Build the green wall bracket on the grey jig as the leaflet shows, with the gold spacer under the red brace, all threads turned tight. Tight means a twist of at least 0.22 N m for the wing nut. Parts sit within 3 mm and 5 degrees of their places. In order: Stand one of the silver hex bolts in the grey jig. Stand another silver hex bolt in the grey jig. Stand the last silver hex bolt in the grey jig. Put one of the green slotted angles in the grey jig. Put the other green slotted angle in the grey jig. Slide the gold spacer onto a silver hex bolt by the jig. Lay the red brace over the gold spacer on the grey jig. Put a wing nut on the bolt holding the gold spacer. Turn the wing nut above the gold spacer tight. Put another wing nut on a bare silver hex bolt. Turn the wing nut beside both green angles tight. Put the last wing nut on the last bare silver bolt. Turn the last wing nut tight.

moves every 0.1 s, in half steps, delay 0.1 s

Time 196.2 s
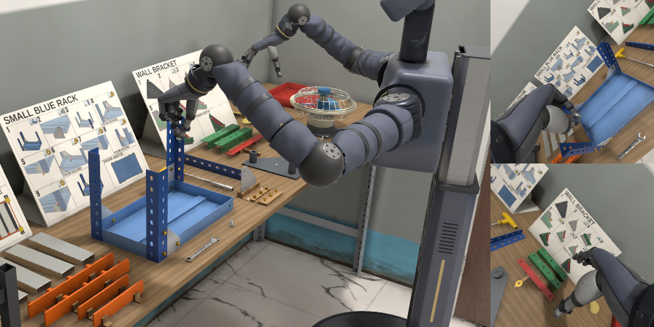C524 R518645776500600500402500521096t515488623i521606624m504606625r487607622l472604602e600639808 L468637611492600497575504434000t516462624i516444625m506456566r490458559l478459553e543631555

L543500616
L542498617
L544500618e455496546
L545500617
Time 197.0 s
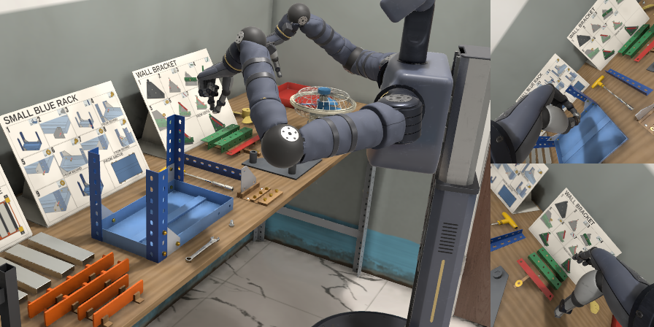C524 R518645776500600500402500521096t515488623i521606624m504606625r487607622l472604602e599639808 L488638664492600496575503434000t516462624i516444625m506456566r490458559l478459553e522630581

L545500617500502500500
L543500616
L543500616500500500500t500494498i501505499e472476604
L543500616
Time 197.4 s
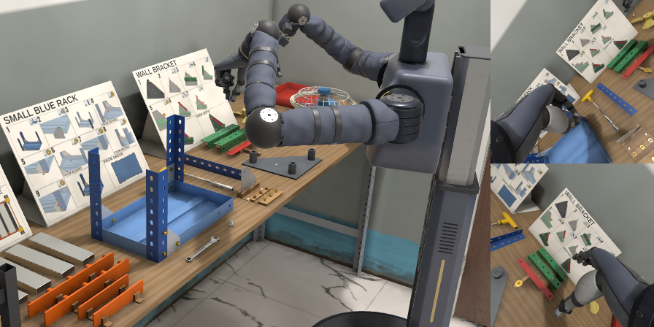C524 R518645776500600500402500521096t515488623i521606624m504606625r487607622l472604602e599639808 L497638689493600496575503434000t516462624i516444625m506456566r490458559l478459553e515627603

L545502617
L546510615e496478610
L543522613e503466595
L541538606e509478592
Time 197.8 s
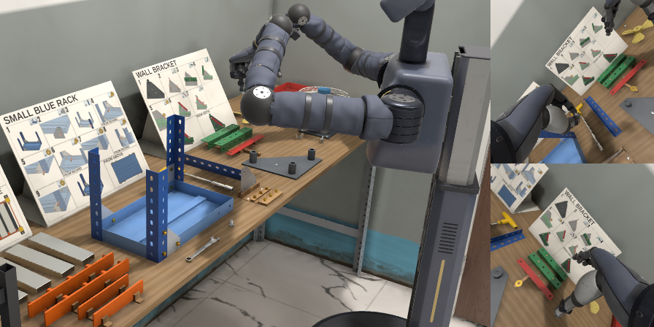C524 R518645776500600500402500521096t515488623i521606624m504606625r487607622l472604602e599639808 L506640714492600496575503434000t515462624i516443626m506456566r490458559l478459553e513621625

L537560595
L532582583
L523598562499500502500
L516604543
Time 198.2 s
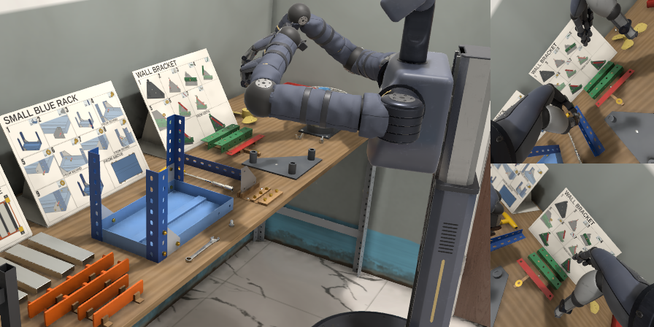C524 R518645776500600500402500521096t515488623i521606624m504606625r487607622l472604602e600639808 L513656732492600495575503434000t515462624i516443626m506456566r490458559l478459553e516627641

L509602523
L505594510e504548501
L500580503e502536494
L500566500
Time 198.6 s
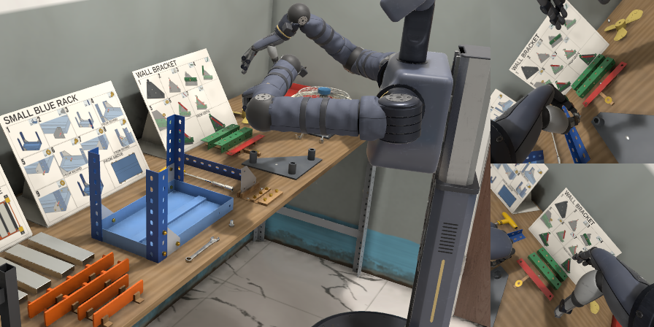C524 R518645776500600500402500521096t515488623i521606624m504606625r487607622l472604602e600639808 L514676735492600495575503434000t515462624i516443626m506456566r490458559l478459553e517637643

L500558500
L501556498
L500550500e507540495
L498544499e508540496
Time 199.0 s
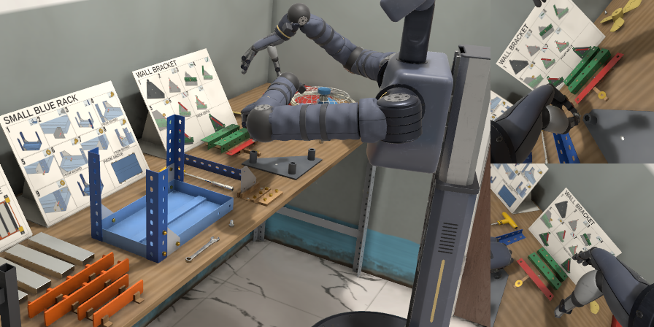C524 R518645776500600500402500521096t515488623i521606624m504606625r487607622l472604602e600639808 L515688735492600495575503434000t515462624i516443626m506456566r490458559l478459553e518644642

L500536500e505526497
L501528498
L501516498
Li501507498
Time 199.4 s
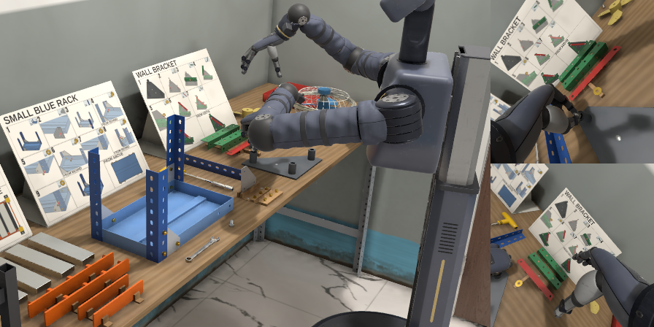C524 R518645776500600500402500521096t515488623i521606624m504606625r487607622l472604602e599639808 L515694735492600495575503434000t515462624i516443626m506456566r490458559l478459553e519648641

L500500500
hold
hold
hold
L500500500504502501500
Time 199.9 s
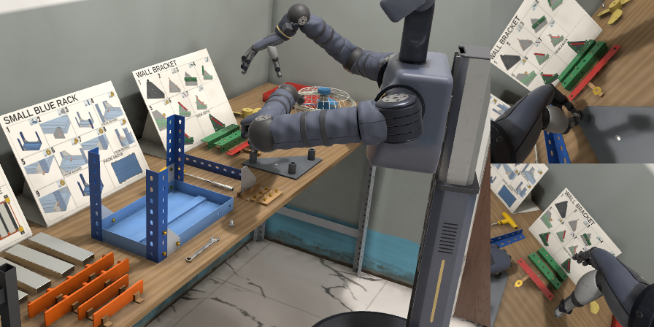C524 R518645776500600500402500521096t515488623i521606624m504606625r487607622l472604602e599639808 L514694735492600495575503434000t515462624i517444626m506456566r490458559l478459553e519648641

L499502502509504502500
L497504500
L498506499
L498506499
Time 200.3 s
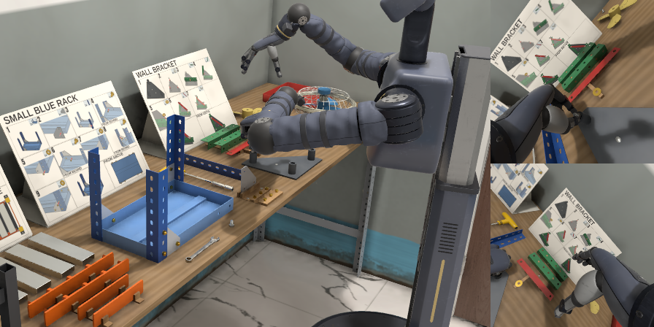C524 R518645776500600500402500521096t515488623i521606624m504606625r487607622l472604602e599639808 L514695735491600499573506432000t515462624i517444626m506456566r490458559l478459553e519650640

L500506500
L498508499
hold
L498504499
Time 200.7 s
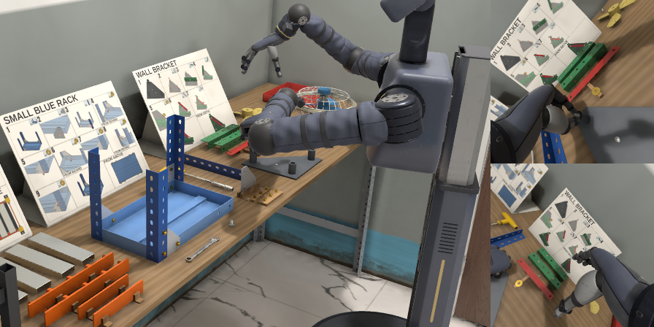C524 R518645776500600500402500521096t515488623i521606624m504606625r487607622l472604602e599639808 L514696736491600499573506432000t515463624i517444626m506456566r490458559l478459553e519650640

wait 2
Lt501497499i500503499
Lt499500500i500501500
Lt500502500i500498500
Lt500503500i500497500
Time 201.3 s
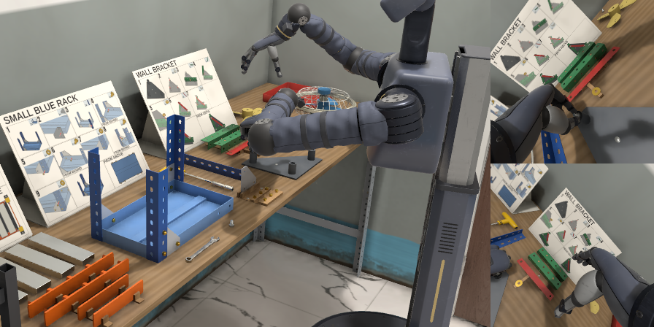C524 R518645776500600500402500521096t515488623i521606624m504606625r487607622l472604602e600639808 L514696736491600499573506432000t515463624i516443626m506456566r490458559l478459553e519650639

Lt500505500i500496500
Lt500508500i499494499m500500502r500500502l500500501
Lt500508501i499495500m500499503l500500503
Lt500508501m500499504
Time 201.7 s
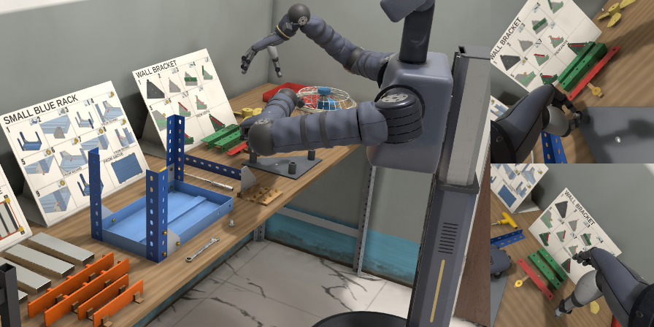C524 R518645776500600500402500521096t515488623i521606624m504606625r487607622l472604602e599639808 L514696735491600499574506432007t515469624i516438625m506456568r490458561l478459555e519650639

Lt499505500m500499504r500500502
Lt499500500m500500502l500500502
L500492500t500498500m500500502r500500502
L500478500m500500502r500500502
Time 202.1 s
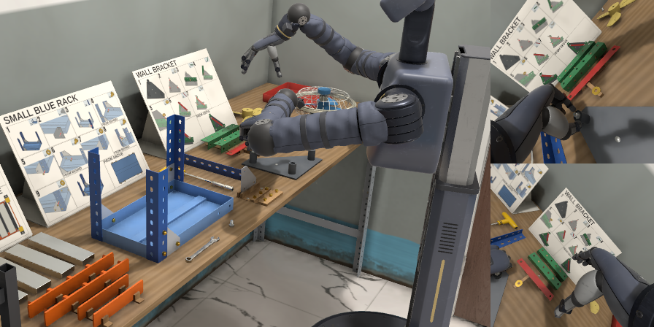C524 R518645776500600500402500521096t515488623i521606624m504606625r487607622l472604602e599639808 L514696735491600499574506433011t515472625i516436626m506455571r490458563l478459557e519650639

L500470500l500500501
L502472501t500499500r500500502
L503482500m500501501r500501501
Lr500501501l501501501
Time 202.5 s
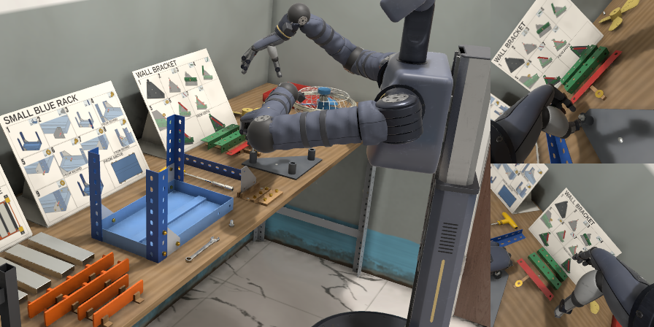C524 R518645776500600500402500521096t515488623i521606624m504606625r487607622l472604602e599639808 L514691736491600499574506433009t515470625i516436626m506456573r490459565l478460558e518648640

L498498499m500501501r500501501
hold
hold
L500484500
L500466500
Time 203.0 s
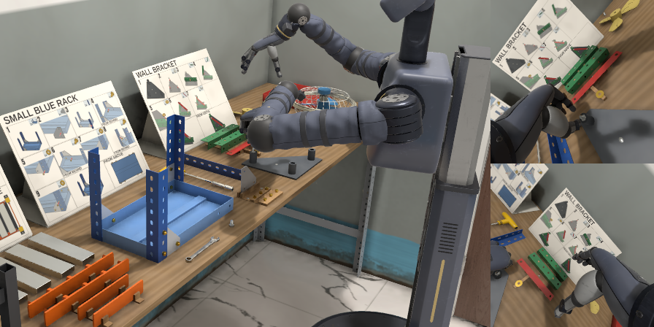C524 R518645776500600500402500521096t515488623i521606624m504606625r487607622l472604602e599639808 L514689735491600499574506433008t515470625i516436626m507457574r490460566l479460559e518647640

L501450498
L498446490500502500500e491468492
L484452466500506500500e486472461
L468466436500510500500e483482428
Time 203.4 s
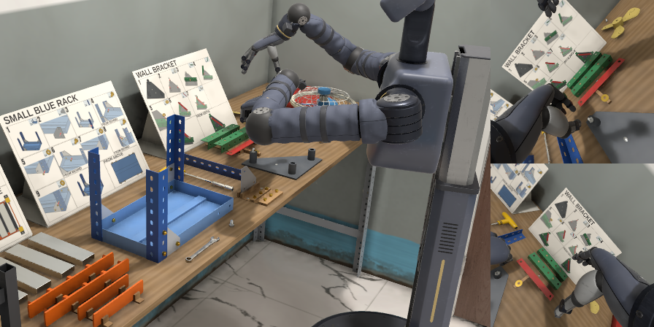C524 R518645776500600500402500521096t515488623i521606624m504606625r487607622l472604602e600639808 L513679733490600499572506431008t515470625i516436626m507457574r490460566l479460559e516642637

L456482410500514500500e485494398
L449496396501518498500e491498377
L447508389500520497500e502502368
L450512389498522499500e512498371
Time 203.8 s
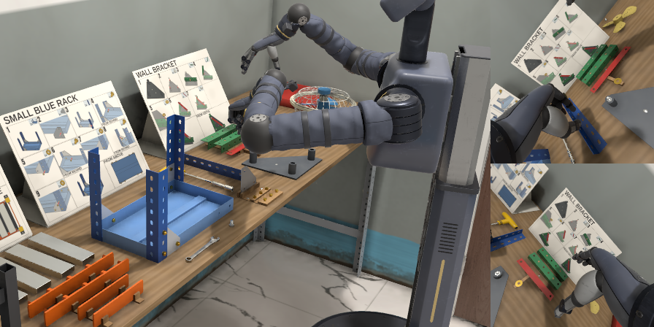C524 R518645776500600500402500521096t515488623i521606624m504606625r487607622l472604602e600639808 L503677712491600501563506423008t515470625i516436626m507457574r490460566l479460559e515641612

L457514387498524499500
L464514385498524499500
L473514380498524499500
L482516379498526499500
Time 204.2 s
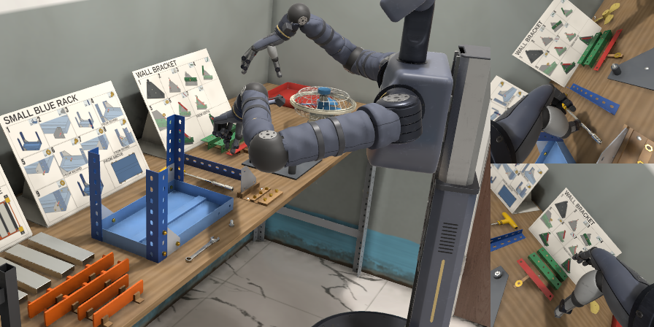C524 R518645776500600500402500521096t515488623i521606624m504606625r487607622l472604602e600639808 L495680687492600501549505413008t515470625i516436626m507457574r490460566l479460559e521641586

L490514379500526500500
L499514378500524500500
L509514379497524500500e572482406
L517516381497524500500e574482419
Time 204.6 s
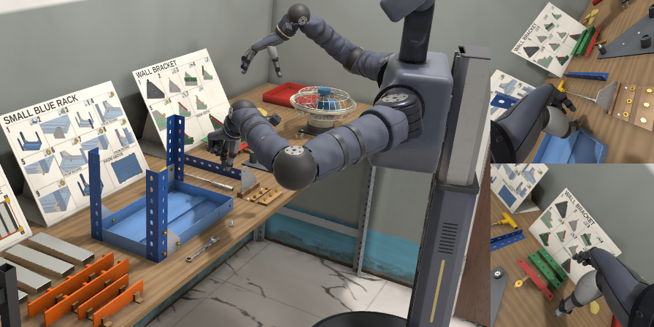C524 R518645776500600500402500521096t515488623i521606624m504606625r487607622l472604602e600639808 L494684661492600502532505405008t515470625i516436626m507457574r490460566l479460559e536639564

L519518385498522499500e578486427
L520522393498520499500e573486439
L517526406498516499500e566488451
L514532422498512499500e550488466
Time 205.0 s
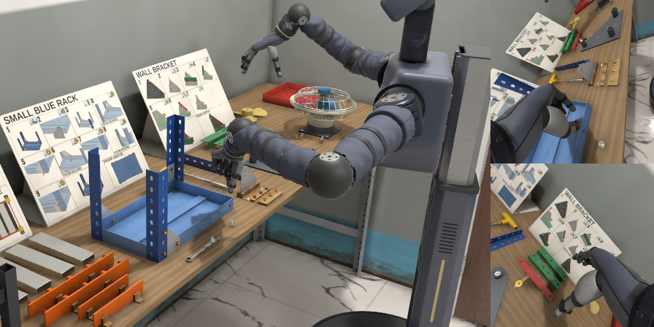C524 R518645776500600500402500521096t515488623i521606624m504606625r487607622l472604602e600639808 L499688639492600503519504402008t515470625i516436626m507457574r490460566l479460559e552636550

L510536445498510499500e534494479
L506538465
L503534484500504500500
L501526496
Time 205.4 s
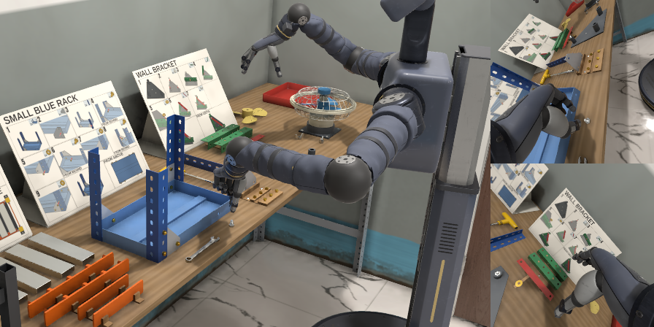C524 R518645776500600500402500521096t515488623i521606624m504606625r487607622l472604602e600639808 L500696630493600503514504401008t515470625i516436626m507457574r490460566l479460559e557635547

hold
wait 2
L500500500
L500502500
L500512500
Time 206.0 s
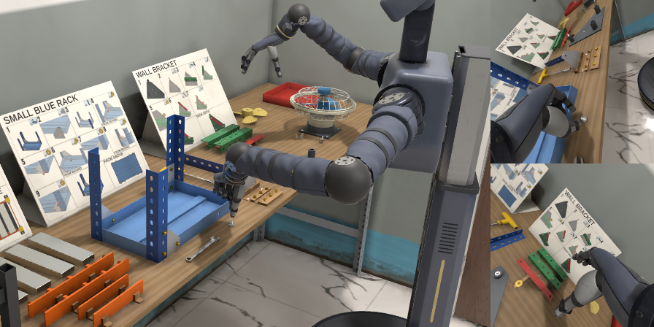C524 R518645776500600500402500521096t515488623i521606624m504606625r487607622l472604602e600639808 L500697630493600503513504401008t515470625i516436626m507457574r490460566l479460559e557636547

L501522498499500502500
L503526500
L502526501
L500522500
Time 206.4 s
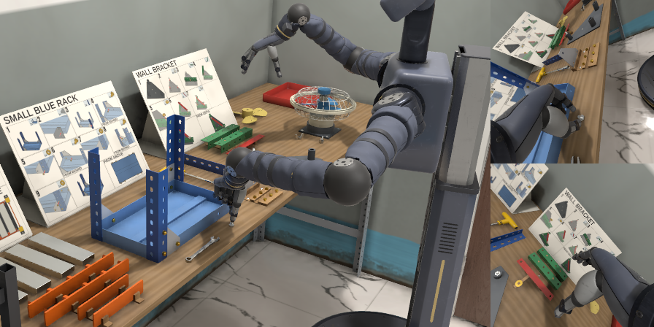C524 R518645776500600500402500521096t515488623i521606624m504606625r487607622l472604602e600639808 L500702630492600503513504401008t515470625i516436626m507457574r490460566l479460559e556637548

L500516500
L500508500
hold
L500500500
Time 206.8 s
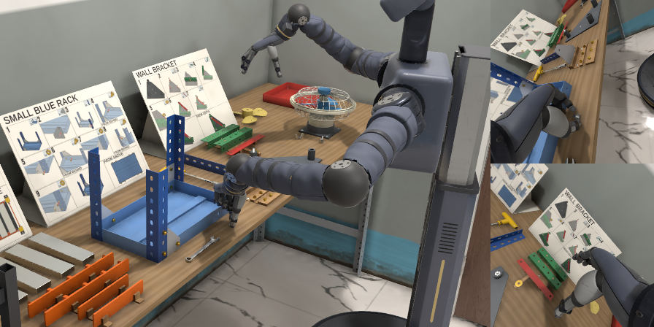C524 R518645776500600500402500521096t515488623i521606624m504606625r487607622l472604602e600639808 L500705630492600503513504401008t515470625i516436626m507457574r490460566l479460559e556638548

hold
Lt500495500i500505500
Li500506500
Lt500494500i500506500
Lt500495500i501507500
Lt500495500i501506500
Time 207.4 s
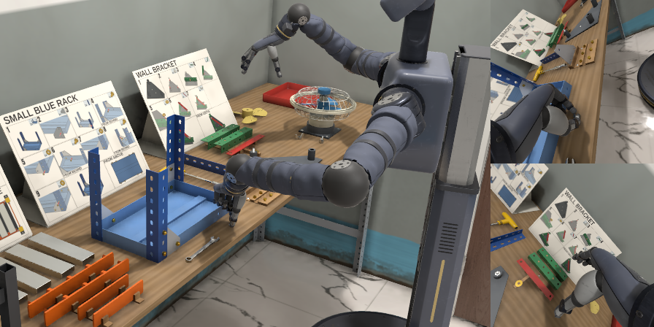C524 R518645776500600500402500521096t515488623i521606624m504606625r487607622l472604602e600639808 L500705630492600503513504401000t515465625i516442626m507457574r490460566l479460559e556638548

Lt500497500i501506500
Lt501495498i501506497
Lt501494497i501507497m500500497r500500497l500500498
Lt501493497
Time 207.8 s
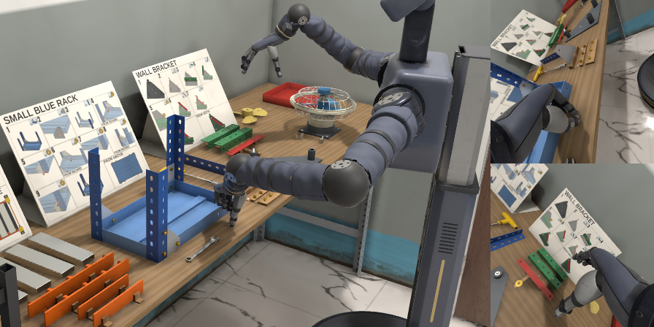C524 R518645776500600500402500521096t515488623i521606624m504606625r487607622l472604602e600639808 L500705630492600503513504401000t515464625i516445627m507457574r490460566l479460559e556638548

L500492500m500500497l500500497
L500486500m500500497r500500497
L500482500t501494499m500500497l501499498
L501486498m500500497r500500497l500499498
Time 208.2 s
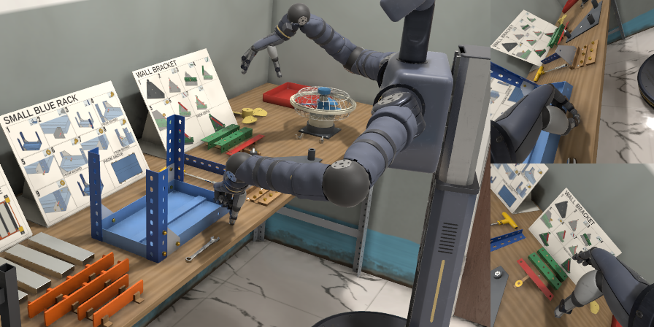C524 R518645776500600500402500521096t515488623i521606624m504606625r487607622l472604602e600639808 L500703630492600503513504401000t515463624i516445626m507456570r490460562l479460556e556637548

L500490500
hold
Lt501495498i501505498m500500499r499499499l500500499
hold
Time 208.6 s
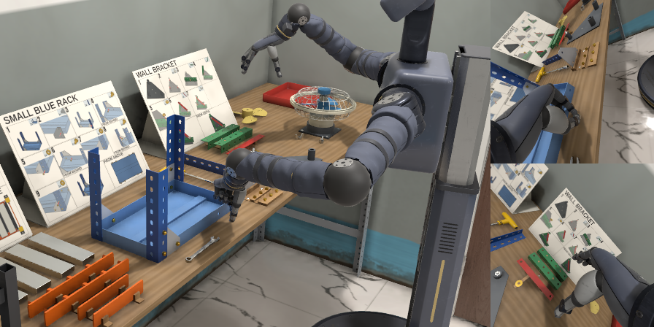C524 R518645776500600500402500521096t515488623i521606624m504606625r487607622l472604602e600639808 L500701630492600503513504401000t515463625i516445626m507456567r490460560l478459554e556637547

L503500503r500499500l501500500
L512498510i500504499m500500501r500500501
L526494522500504500500
L541490538500506500500
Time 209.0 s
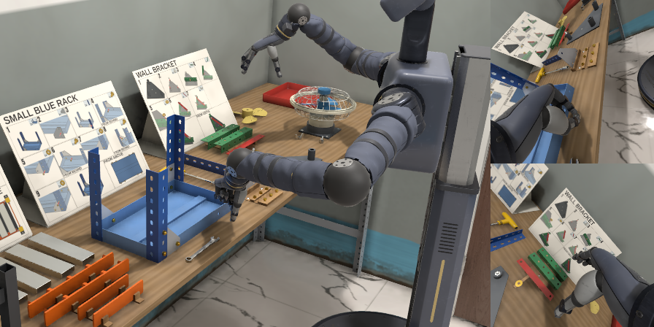C524 R518645776500600500402500521096t515488623i521606624m504606625r487607622l472604602e600639808 L502701631492600503513504401000t515463624i516444626m507456567r490459560l479459554e556637547

L552488553500510500500
L565486566500512500500
L576482575500516500500
L579480586499520502500e458512528
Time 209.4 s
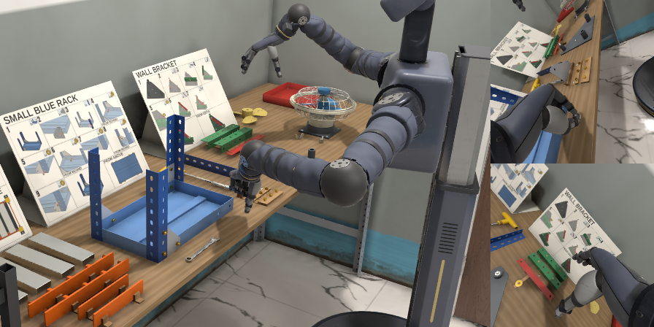C524 R518645776500600500402500521096t515488623i521606624m504606625r487607622l472604602e600639808 L514698643492600503505503400000t515463624i516444626m507456568r490459560l479459554e553639550

L580480591499520502500e444516541
L575480598500522500500e431522560
L568480602500524500500
L558478607502524501500
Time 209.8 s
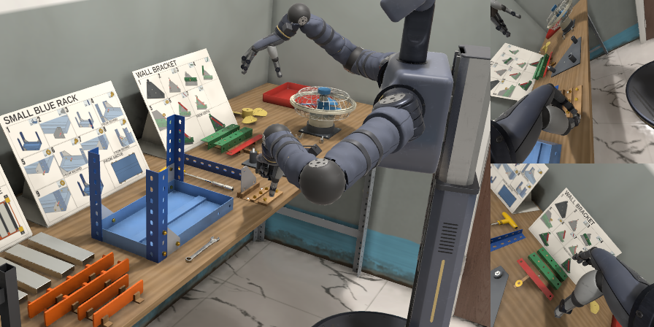C524 R518645776500600500402500521096t515488623i521606624m504606625r487607622l472604602e600639808 L530694663492600504489503401000t515463624i516444626m507456568r490459560l479459554e539643562

L553478611502522501500
L542478614502522501500
L531480618500522503500
L524482617500520503500t500496499i501506498l500500501e444500631
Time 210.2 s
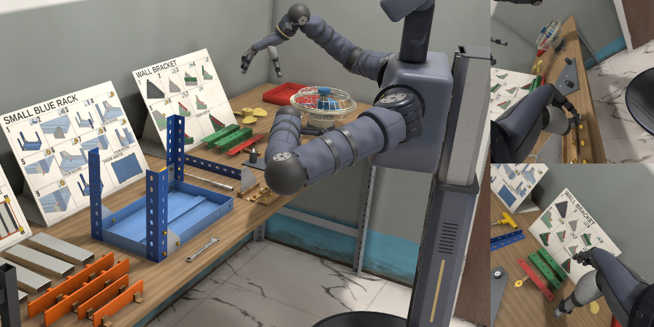C524 R518645776500600500402500521096t515488623i521606624m504606625r487607622l472604602e600639808 L540689687492599505473503404000t515463624i516444626m507456568r490459560l479459554e523648588

L519486613502518501500
L514494601502514501500
L512504584502512501500
L508516562502510501500t501495499
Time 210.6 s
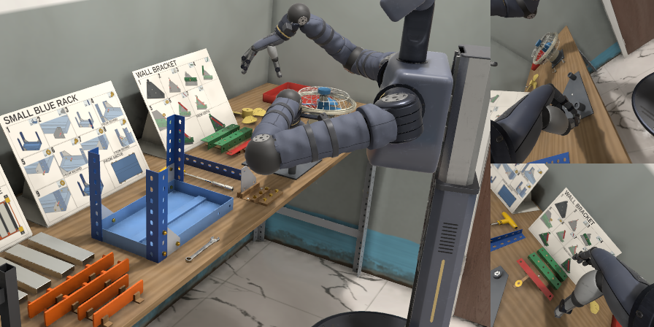C524 R518645776500600500402500521096t515488623i521606624m504606625r487607622l472604602e600639808 L544687710491599506461502408000t515463624i516445626m507456568r490459560l478459555e516648612

L506526542503506500500t501494498i501506498l500500499
L503528521m500500499r500499499
L500524506
L500514500t501495499i501505498
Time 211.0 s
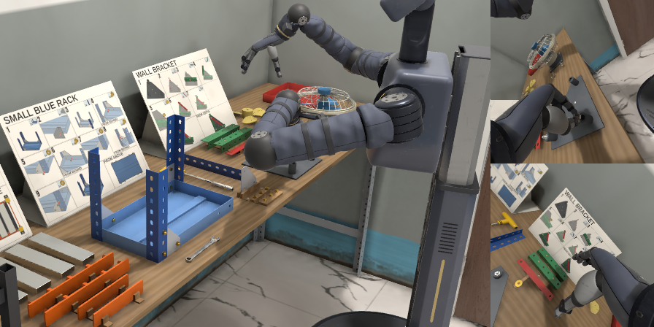C524 R518645776500600500402500521096t515488623i521606624m504606625r487607622l472604602e600639808 L545693718491599507458503409000t515463624i516445626m507456567r490459560l478459554e517652617

Lt501496499l501500500
Lr500500501
Lm500500501
L500500500500502500500i500504499
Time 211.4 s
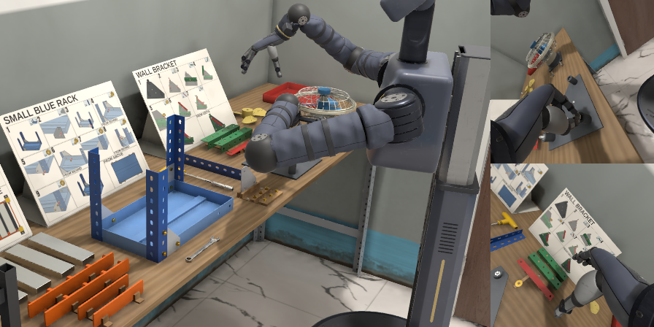C524 R518645776500600500402500521096t515488623i521606624m504606625r487607622l472604602e600639808 L545694718491599507458503409000t515463624i516445625m507456567r490458560l479459554e517652617

L501502498502504501500
L501504498503506505500
L501506498
L500506500502502501500
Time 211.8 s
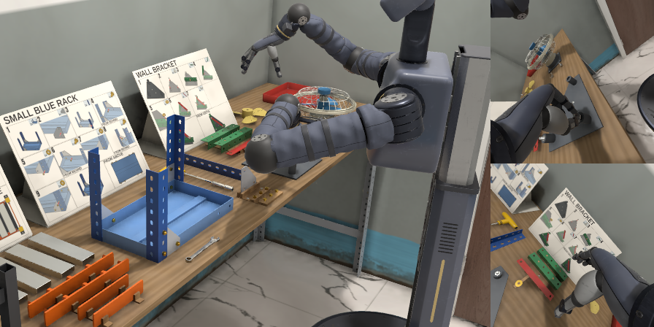C524 R518645776500600500402500521096t515488623i521606624m504606625r487607622l472604602e600639808 L545694718489599509455503411000t515463624i516444626m507456568r490458560l479459554e517653617

L500506500
L500506500
L500506500
L500506500
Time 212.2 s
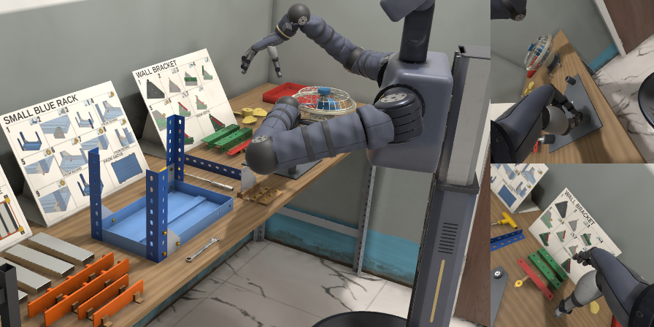C524 R518645776500600500402500521096t515488623i521606624m504606625r487607622l472604602e600639808 L545695718489599510454504411000t515463624i516445626m507456568r490458560l479459554e518653617

hold
hold
hold
Lt500498499i500502499
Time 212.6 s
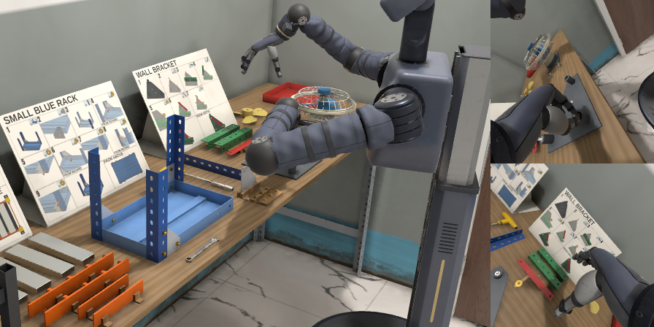C524 R518645776500600500402500521096t515488623i521606624m504606625r487607622l472604602e600639808 L545696718489599509455504411000t516463624i516445626m507456568r490458560l479459554e518654617

Lt499500500i500501500
Lt500502500i500498500
Lt500503500i499497500
Lt500504500i499496500
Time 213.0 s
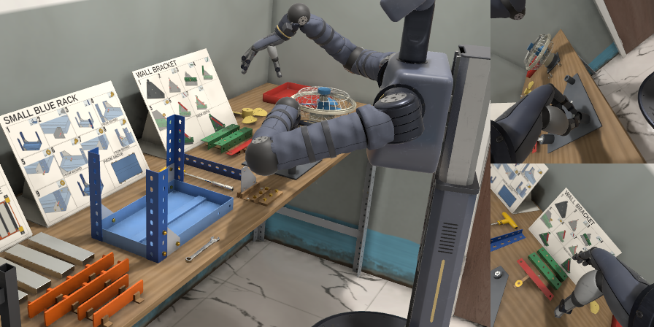C524 R518645776500600500402500521096t515488623i521606624m504606625r487607622l472604602e600639808 L545696718489599510454504411000t515465624i516444626m507456568r490458560l479459554e518654617

Lt500505500i499493500m500500502r500501501l500501501
Lt500503500r500500502l500501502
Lm500500502r500500502l500501504
Lm500500502r500500503
